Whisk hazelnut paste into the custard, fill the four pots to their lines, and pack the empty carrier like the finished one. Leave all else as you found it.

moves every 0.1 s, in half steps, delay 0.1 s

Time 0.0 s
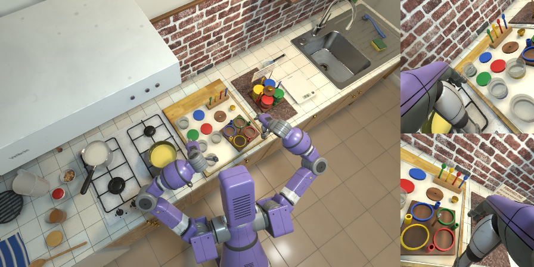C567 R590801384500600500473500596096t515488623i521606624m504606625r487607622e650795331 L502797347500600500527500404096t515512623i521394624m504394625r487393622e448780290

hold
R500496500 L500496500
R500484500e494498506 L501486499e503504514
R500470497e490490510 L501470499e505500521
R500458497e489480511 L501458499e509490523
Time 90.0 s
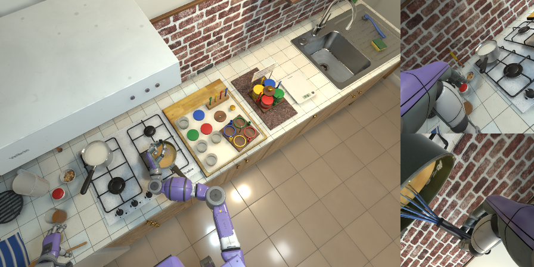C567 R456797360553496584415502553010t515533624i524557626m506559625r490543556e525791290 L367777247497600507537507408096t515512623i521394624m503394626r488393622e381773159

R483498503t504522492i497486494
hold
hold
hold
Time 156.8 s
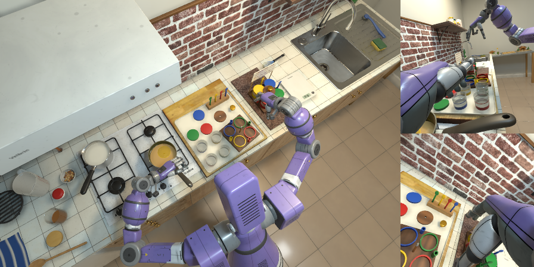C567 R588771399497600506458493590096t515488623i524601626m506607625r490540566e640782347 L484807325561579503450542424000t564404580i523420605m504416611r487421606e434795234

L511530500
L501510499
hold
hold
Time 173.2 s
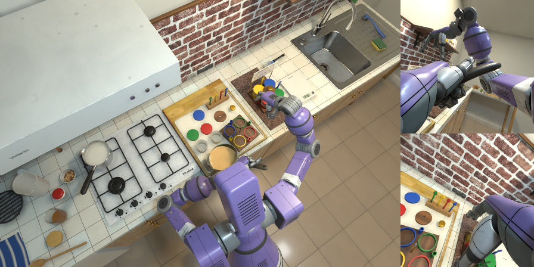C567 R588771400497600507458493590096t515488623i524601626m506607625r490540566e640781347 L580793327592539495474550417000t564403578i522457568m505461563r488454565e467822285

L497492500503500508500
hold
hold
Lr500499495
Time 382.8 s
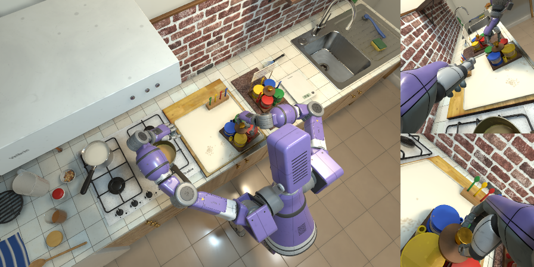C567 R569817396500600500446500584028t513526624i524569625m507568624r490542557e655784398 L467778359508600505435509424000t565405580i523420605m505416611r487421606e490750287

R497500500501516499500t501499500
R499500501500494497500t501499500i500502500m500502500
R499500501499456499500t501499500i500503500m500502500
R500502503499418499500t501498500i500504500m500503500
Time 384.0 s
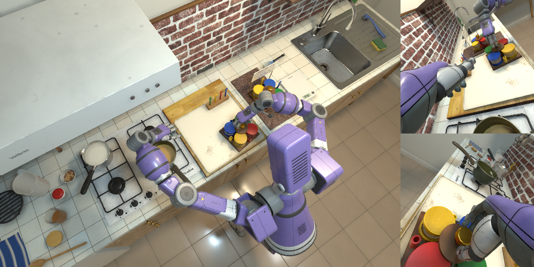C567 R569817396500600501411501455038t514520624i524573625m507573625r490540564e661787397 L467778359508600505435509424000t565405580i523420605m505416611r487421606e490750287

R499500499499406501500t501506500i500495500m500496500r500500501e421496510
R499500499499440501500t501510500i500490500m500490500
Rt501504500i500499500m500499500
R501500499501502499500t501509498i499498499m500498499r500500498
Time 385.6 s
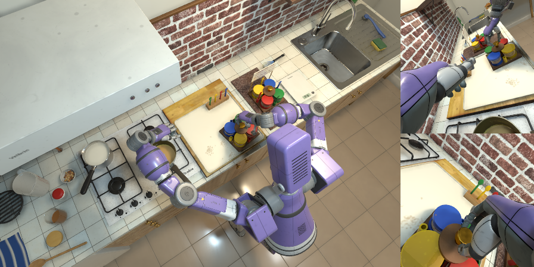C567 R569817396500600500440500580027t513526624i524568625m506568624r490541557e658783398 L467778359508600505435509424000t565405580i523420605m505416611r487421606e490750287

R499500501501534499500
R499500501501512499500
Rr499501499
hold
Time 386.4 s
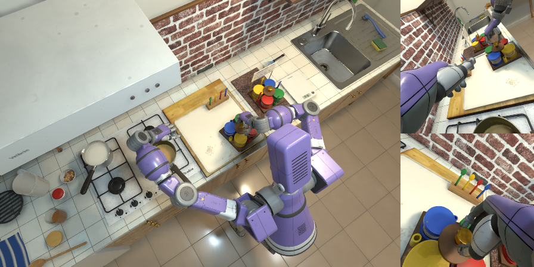C567 R569817396500600501460499592028t514525624i524568625m506567624r489543556e649783399 L467778359508600505435509424000t565405580i523420605m505416611r487421606e490750287

R499500504499478499500t500499500i500502500m500502500
R500502503499444499500t501500500i500503500m500503500
R501502501499408499500t500499500i500504500m500504500e576502488
R503502503500390500500
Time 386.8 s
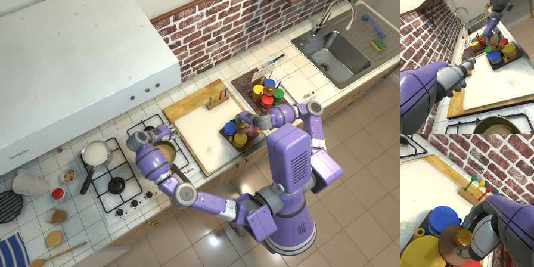C567 R569817396501600500436500577034t514521625i524570625m506570624r490543556e654783398 L467779359508600505435509424000t565405580i523420605m505416611r487421606e490750287

R503500503500388500500t499499499i500501500
R500500503499392501500t500498499r500499503
R497500503499390501500t501499500i500501501m500501501r500499505
R497498503499386501500i500501500r500499505
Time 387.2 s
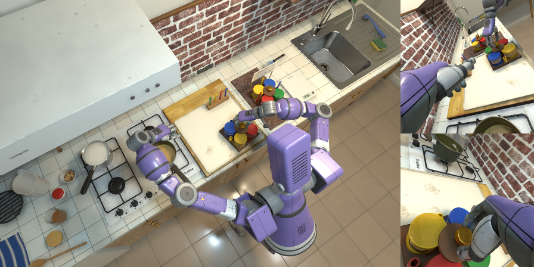C567 R569817397501600501400501508037t514520624i524572625m506572624r490542557e665784396 L467778359508600505435509424000t565405580i523420605m505416611r487421606e490750287

R499500501499386501500m500501501r500499506
R500500500499386501500m500501500r500499505e425506514
R499500499500386500500t501502500i500499500m500499500r500499505
R499498499501416501500t501506500i500493500m500495500
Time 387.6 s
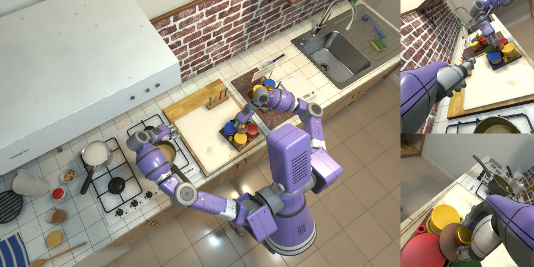C567 R569817397500600500426500433038t514520624i524573625m507573625r490541564e656787398 L467778359508600505435509424000t565405580i523420605m505416611r487421606e490750287

R500500500500454500500i500490500m500490500
R501500501500480500500t500505500i500496500m500495500
Rt500501500i499502500m499500500
Rt500506499i499497499m500499499r500500499
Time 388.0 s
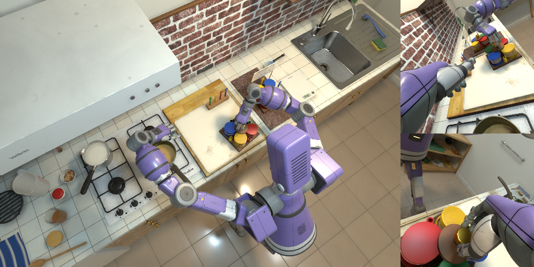C567 R568817397498600500451499413030t515524625i525570626m507568626r490541566e645787399 L467778359508600505435509424000t565405580i523420605m505416611r487421606e490750287

Rt501512497i499493498m500495498r500500497
Rt501517496i499488498m500491497
Rt501515496r500500497
R503500500501504499500t501515496i498489498m500491497r500500497
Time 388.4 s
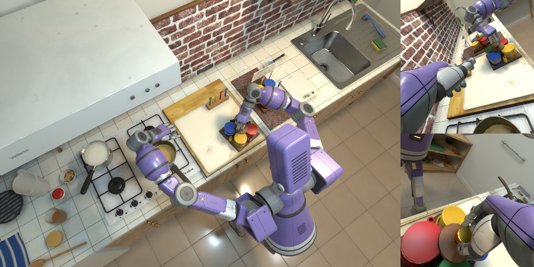C567 R569817397499600500451499413027t515527624i524570626m506568625r490541564e645787399 L467778359508600505435509424000t565405580i523420605m505416611r487421606e490750287

R501502501501510499500
R501502501500530500500r500500497
R501502501500568500500r500500497e564496495
R501502501501602499500
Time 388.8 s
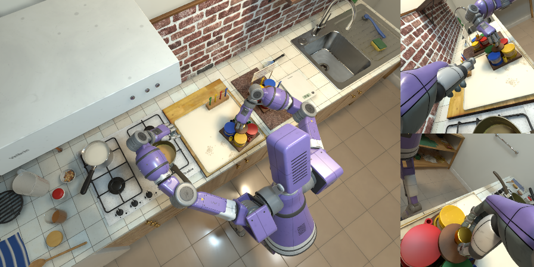C567 R569817397499600500438500422027t515526624i524569626m507568625r490541560e647788399 L467778359508600505435509424000t565405580i523420605m505416611r487421606e490750287

R501502501500614500500r500501497
R501502501500614503500
R501502501500610500500
R500502500500606500500r499501499
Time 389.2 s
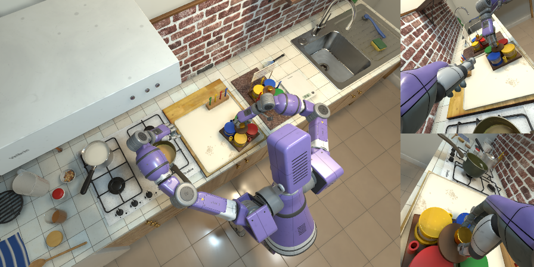C567 R569817397500600501401500490027t515526624i524569626m507567625r490542557e663785396 L467778359508600505435509424000t565405580i523420605m505416611r487421606e490750287

R500502500500608500500
R500502500501608501500t502517496m499493498r500501499e468486510
R499502501501612501500
R499502501500608500500t502513497i499493499m500495499
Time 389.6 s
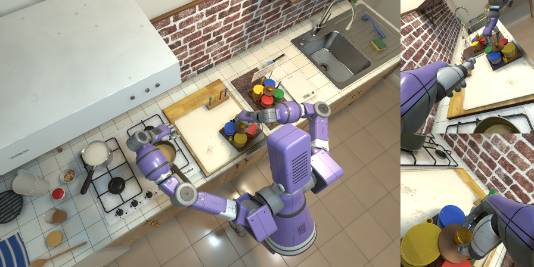C567 R569817397501600501422500562027t515525624i524568626m506566625r490543556e663782397 L467779359508600505435509424000t565405580i523420605m505416611r487421606e490750287

R499502501500580500500t501505499i500498500m500499500
R497502503501540499500t501500500i500501500m501501500r499500500
R499502501501508499500t501500500i500503500m500502500
R499502501500484500500t501500500i500504500m500503500
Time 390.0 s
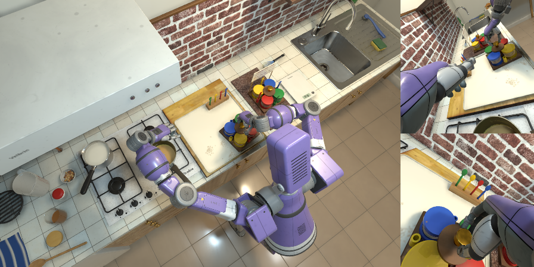C567 R569817397500600501459499591030t513522625i524568626m506566625r490543556e650782399 L467778359508600505435509424000t565405580i523420605m505416611r487421606e490750287

R499502499499442499500t501500500i500504500m500504500e554498494
R500502500499406499500t501498500i500504500m500505500r500499502
R501500501500390500500t501498499m500505500r501499505
R501500501499390501500r501497506
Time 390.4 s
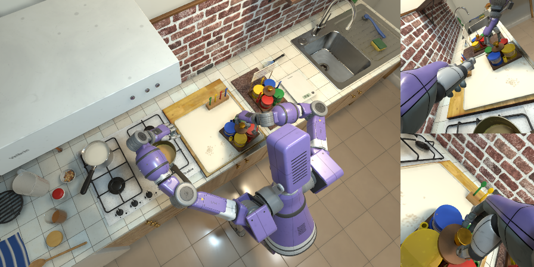C567 R569817397501600501423501563037t514521625i524573626m506571625r489542557e659782398 L467778359508600505435509424000t565405580i523420605m505416611r487421606e490750287

R499498501499388501500r501498506
R497500500499394501500r500499505
R499498501499390501500r500500504e475508506
R499500501499388501500
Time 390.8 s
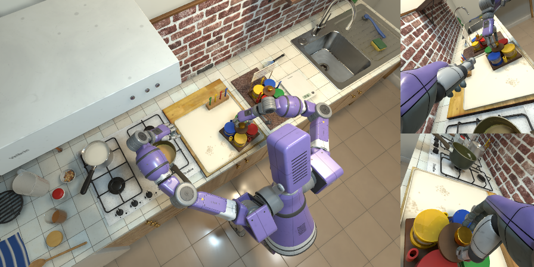C567 R569817397501600501401501490040t515519624i524574626m506574625r490540564e665784396 L467778359508600505435509424000t565405580i523420605m505416611r487421606e490750287

R499498501500386503500
R499502499499386501500i500498499m500499500
R499500499499412501500t500506500i500494499m500494500
R499500499500448500500t500511501i500494500m500490500
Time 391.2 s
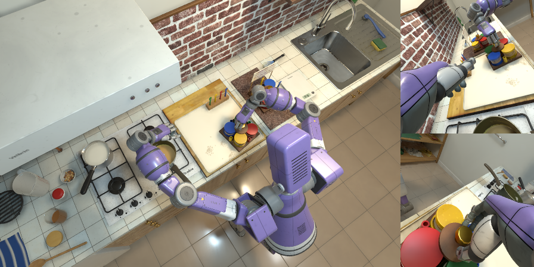C567 R569817397499600500438499421039t515519624i524573625m506573625r490540566e652787398 L467778359508600505435509424000t565405580i523420605m505416611r487421606e490750287

R500500500501484499500i500494500m500495500
R503500500501508499500t500503500i500502500m500501500e508492500
R501502501501546499500t500503498i499497499m500497498e544492498
R501502501501584499500t501509497i499494499m500493498r500500498
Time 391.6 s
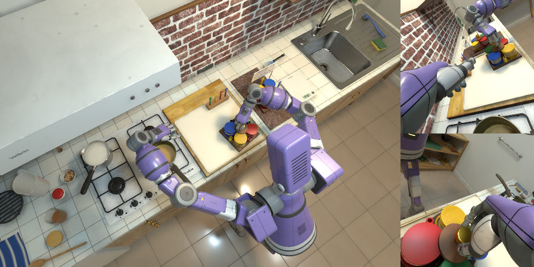C567 R569817397499600500444500417030t514525625i524571626m506570626r490540566e646786399 L467778359508600505435509424000t565405580i523420605m505416611r487421606e490750287

R503502500500608500500t502515496i498490498m499490497r500500497
R503500500501614501500t503515496
R501500499501612501500t503516496i499490498m500491497r500500497
R500500500499608501500r500500497e535478492
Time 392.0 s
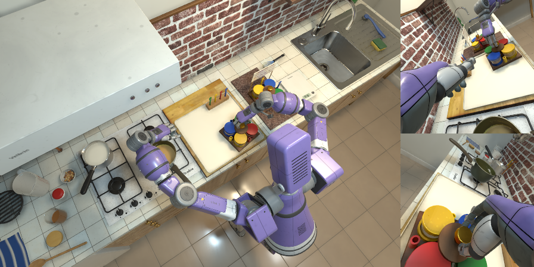C567 R569817397501600501403501478027t514527624i523570625m506567625r490540563e662785397 L467778359508600505435509424000t565405580i523420605m505416611r487421606e490750287

R500500500499608501500m500492498
R499500499501608501500r500500497e480496506
R499500499501610501500
R497500500500614500500t504516496r500501497
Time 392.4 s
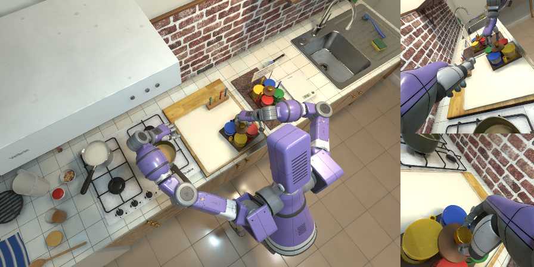C567 R569817397501600501415500553027t514526624i524569625m506566625r490540560e665782396 L467778359508600505435509424000t565405580i523420605m505416611r487421606e490750287

R497500500500598500500t502509498i499495499m500496499r500500499
R497500500501562501500t500501500i499500500m500501500r500500501
R497500500501526501500t501500500i500502500m500502500
R497500500500500500500t502500500i500503500m500503500r500500502
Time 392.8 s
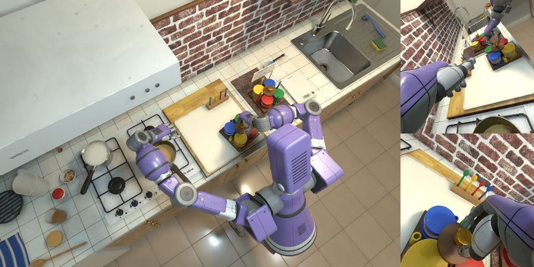C567 R569817397500600501457499591029t512523624i524568625m506566625r490540559e651782399 L467779359508600505435509424000t565405580i523420605m505416611r487421606e490750287

R497502500500468497500t502500500i501504500m500503500e527494498
R499502501499428499500t502499500i500504500m500503500
R500500500500414500500t502497500m500505500r500500502
R501498501501428501500t502497500r500500504
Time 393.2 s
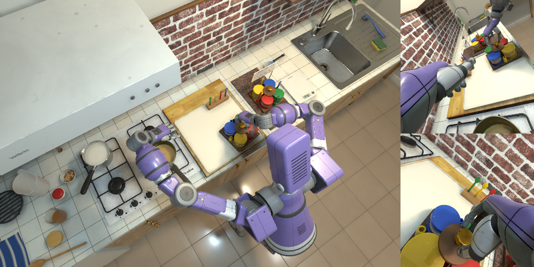C567 R569817397501600500431500573035t514521625i524573625m506570625r490540560e656781398 L467779359508600505435509424000t565405580i523420605m505416611r487421606e490750287

R499500501500452500500r500500505
R499500501499462501500t501500500m500502500
R500500500499464501500r500500502
R501500501500464500500r500500501
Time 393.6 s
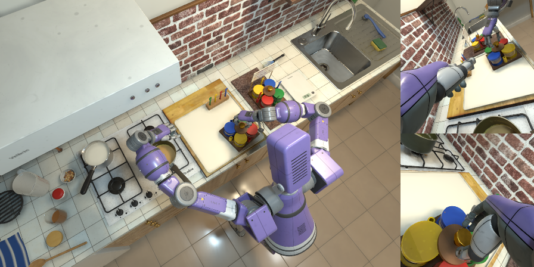C567 R569817397500600501410500543039t515519624i524573625m506574625r490540565e664783396 L467778359508600505435509424000t565405580i523420605m505416611r487421606e490750287

R500500500500458500500e508496497
R500502500499434499500
R500500500500408500500
R500500500500396500500
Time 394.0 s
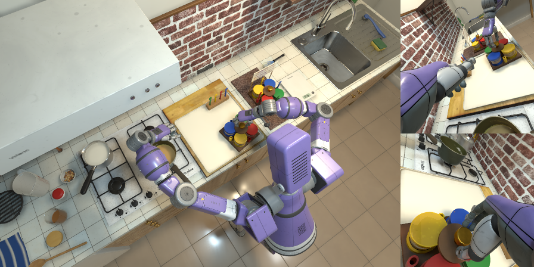C567 R569817397501600501400501505039t515520624i524573625m506574625r490540566e666783396 L467778359508600505435509424000t565405580i523420605m505416611r487421606e490750287

R499500501500388500500
R499500501500382500500
R499500499499390501500t500503500i500498500m500498500
R500500497499420501500t500508500i500492500m500492500e432498507
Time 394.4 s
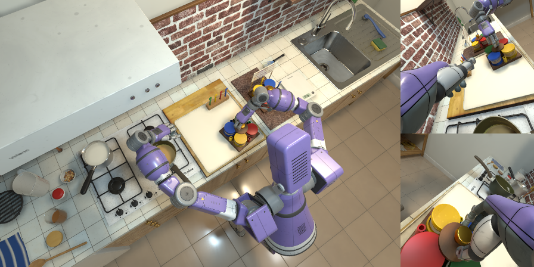C567 R569817397499600501427500431039t515520624i524574625m506574625r490540566e655786398 L467778359508600505435509424000t565405580i523420605m505416611r487421606e490750287

R500500497500456500500t500502500i500498500m500498500
R500500500501488499500t500506499i499498499m500498499r500500499
R501502501501514499500t501510497i499496498m500498498r500500497
R501502501501554499500t501516496i499493498m500494498
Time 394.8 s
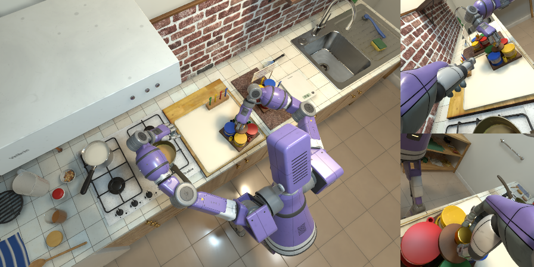C567 R569817397499600500448499415031t515525624i524571625m506570625r490540565e646786399 L467778359508600505435509424000t565405580i523420605m505416611r487421606e490750287

R501500501501590499500t501514496i499492498r500500497
R503500500500612500500i499490499m500494499r500500497e590488487
R500500500501614501500t502513497
R500500500500612500500r500500497
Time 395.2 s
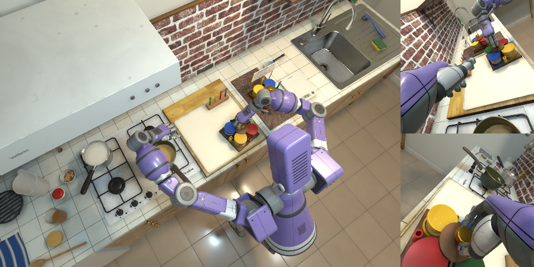C567 R569817397500600501407501463027t515527623i524570625m506569624r490540561e659785397 L467778359508600505435509424000t565405580i523420605m505416611r487421606e490750287

R500500500499608501500t502514496i498491498r500501497
R500502500499608501500
R499502501500610500500
R499502501500612500500r500501498
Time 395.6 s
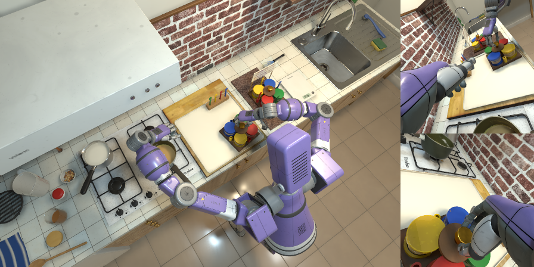C567 R569817397501600501408500538027t514526624i524569625m506567624r490541558e666782396 L467778359508600505435509424000t565405580i523420605m505416611r487421606e490750287

R497500503500614500500
R497500503500594500500
R497500503501558499500t504516496i499493498r500501499
R497500503501526499500
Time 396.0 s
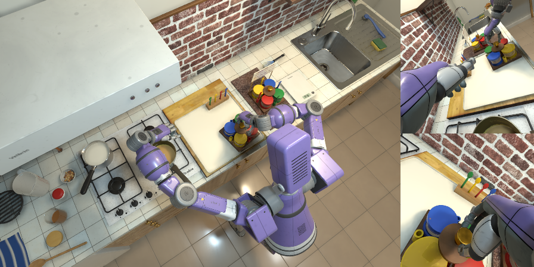C567 R569817396500600500454500589027t513525624i524568625m506567624r490542556e653781399 L467778359508600505435509424000t565405580i523420605m505416611r487421606e490750287

hold
hold
hold
Rt503512497i499496499m500498499
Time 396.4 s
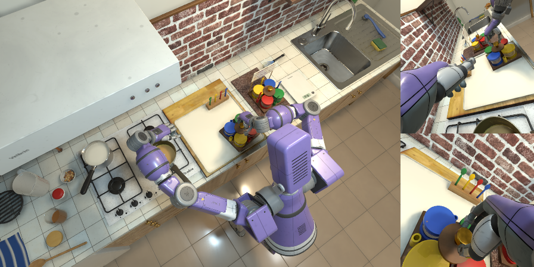C567 R569817396500600501460499592027t514525624i524568625m506567624r490543556e650781399 L467778359508600505435509424000t565405580i523420605m505416611r487421606e490750287

R496500501t501504500i500499500m500499500
R496500501499492499500t500499500i500501500m500501500
R497500500499478499500t500499500i500502500m500502500
R497502500499444499500t501499500i500502500m500502500
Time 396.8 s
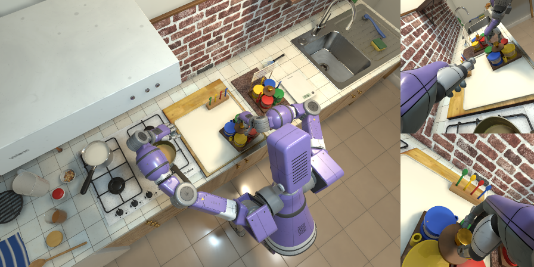C567 R569817396501600501456500590030t513523624i524569625m506567624r490543556e650781399 L467778359508600505435509424000t565405580i523420605m505416611r487421606e490750287

R500502500500408500500t501499500i500503500m500503500e575504486
R501500501499390501500t500498500
R501500501499388501500
R500500503499392501500t500499500i500501500m500502500r500499502
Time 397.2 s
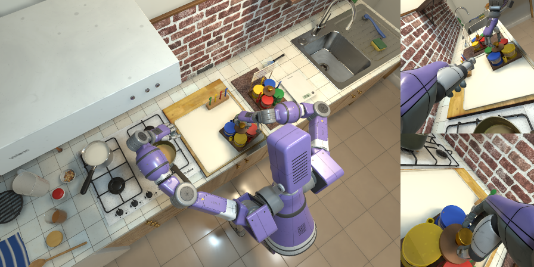C567 R569817396501600501411501546035t514521624i524572625m506570624r490543556e662782397 L467778359508600505435509424000t565405580i523420605m505416611r487421606e490750287

R499500504499394501500i500501500m500502500r500499505
R497498503499392501500t501500500i500502500m500503500r500499505
R499500501499388501500r500499505
R500500500500384503500m500501500r500499505e428510514
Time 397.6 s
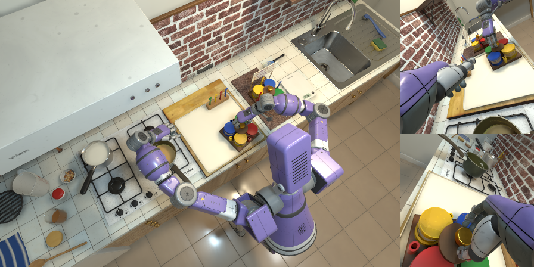C567 R569817397500600501404501471038t514520624i524573625m506573624r490542560e663785396 L467778359508600505435509424000t565405580i523420605m505416611r487421606e490750287

R499500499500384503500t501501501m500500501r500499505
R499498499500410500500t500507501i500494501m500494501
R499500499500448500500t500505500i500490501m500490501
R500500500501478499500t500506499i500490500m500495500
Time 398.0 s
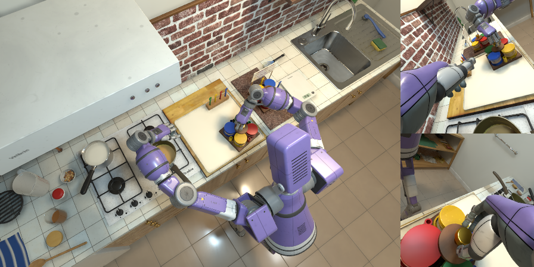C567 R568817396499600500446499416033t515523625i524571626m506571625r490540566e648787399 L467779359508600505435509424000t565405580i523420605m505416611r487421606e490750287

Rt500502499i500499499m500494499
Rt500509499i499496499m500499499
Rt501515497i499493498m500496498r500500497
Rt502521494i498489497m500493497
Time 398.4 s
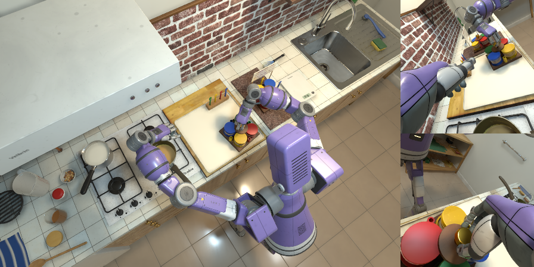C567 R568817396499600500451500413029t515524625i524569626m506567626r490540566e645787399 L467778359508600505435509424000t565405580i523420605m505416611r487421606e490750287

Rm500492497r500500497
R500500500500502500500t502519495i498489497r500500497
R500500500500510500500m500492497r500500497
R500500500500528500500
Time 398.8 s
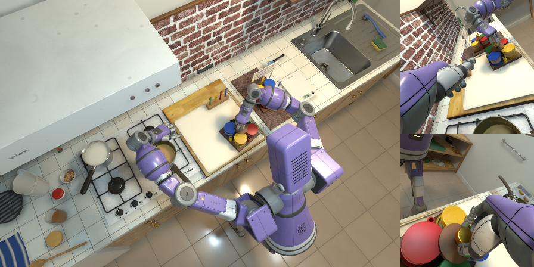C567 R569817396499600500450500413027t515526624i524568626m506567625r490541562e645787399 L467778359508600505435509424000t565405580i523420605m505416611r487421606e490750287

R500500500500564500500r500500497e559494496
R501500501500598500500
R501500501500612500500
R500500500500612500500r500501498
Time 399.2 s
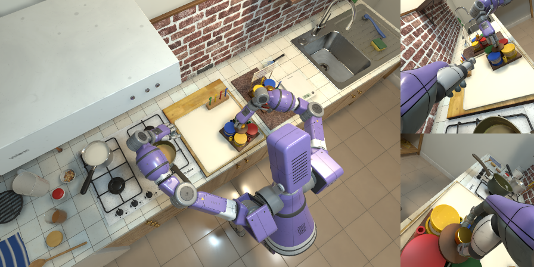C567 R569817397500600501413501450027t515526625i524568626m506567625r490541559e656786398 L467778359508600505435509424000t565405580i523420605m505416611r487421606e490750287

R500500500500610500500
R499500499501606501500
R499502499500608500500r500501499
R499502499499610501500
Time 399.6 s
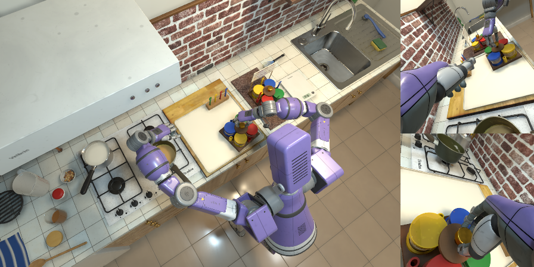C567 R569817396501600501403500526027t514525625i524568625m506567625r490542557e666783396 L467778359508600505435509424000t565405580i523420605m505416611r487421606e490750287

R499502499499612501500
R497500500500610500500t503516496i499492498m500494498r500501499
R497500500501582499500t502506499i500497499m500498499r499500500
R497500500501544499500t501500500i500501500m500501500r500499500
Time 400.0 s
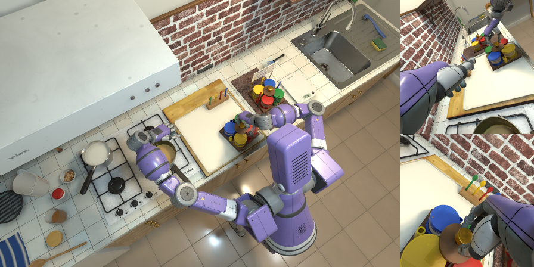C567 R569817396500600500449500586027t512525625i524567625m506567625r490543556e655782398 L467778359508600505435509424000t565405580i523420605m505416611r487421606e490750287

R499500501501512499500t501499500i500502500r500499501
R499500501499488499500t502499500i500503500m500502500
R500502500499448499500t502499500i500503500m500502500e548498494
R500502500499410499500t502496500i500505500m500505500r500500501
